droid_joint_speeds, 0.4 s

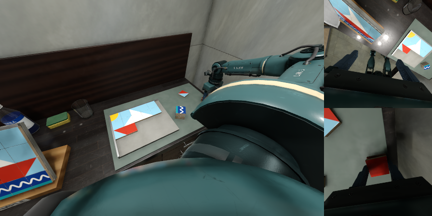R joints 62 103 -89 86 -82 65 -3, 258 -646 38, 0 -1 -100, -28 -96 1, 54. L joints 122 27 -94 82 -63 105 -122, 462 122 375, 0 0 -100, 1 -100 0, 110. Torso joints 442. Base. Head -45 46. Camera 87 -57 501, 49 -49 -72, -70 -71 0

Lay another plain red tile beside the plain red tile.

[0.02, 0.11, 0.30, 0.44, -0.13, 0.29, 0.40, 0.60, 0.00, 0.00, 0.00, 0.00, 0.00, 0.00, 0.00, 0.00, 0.000, 0.000, 0.000, 0.000, 0.00, 0.00]
